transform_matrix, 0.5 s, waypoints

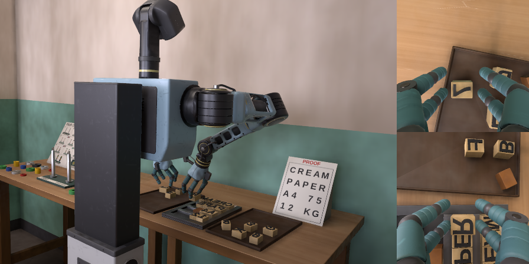R 393 82 68, 10 40 -91, 99 0 11, 35, tips 19 -26 131, 19 26 131, -19 26 132, -19 -26 131. L 479 298 57, 40 6 -91, 13 -99 0, 47, tips 19 32 131, 19 -31 131, -19 -32 131, -19 32 131. Base. Camera -718 -772 484, 79 60 -12, 60 -80 4
right matrix: -0.044 0.994 0.097 0.393 0.915 0.002 0.404 0.082 0.402 0.106 -0.910 0.068; gripper: 0.035; thumb: 0.019 -0.026 0.131; index: 0.019 0.026 0.131; middle: -0.019 0.026 0.132; ring: -0.019 -0.026 0.131
left matrix: 0.906 0.133 0.401 0.479 0.119 -0.991 0.058 0.298 0.405 -0.005 -0.914 0.057; gripper: 0.047; thumb: 0.019 0.032 0.131; index: 0.019 -0.031 0.131; middle: -0.019 -0.032 0.131; ring: -0.019 0.032 0.131
base: 0.000 0.000 0.000

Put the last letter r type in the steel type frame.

right matrix: -0.044 0.994 0.097 0.395 0.915 0.002 0.404 0.076 0.401 0.106 -0.910 0.048; middle: -0.019 0.022 0.130; ring: -0.019 -0.022 0.130
left matrix: 0.906 0.133 0.401 0.479 0.120 -0.991 0.058 0.301 0.405 -0.004 -0.914 0.039; index: 0.019 -0.032 0.131; middle: -0.019 -0.031 0.131
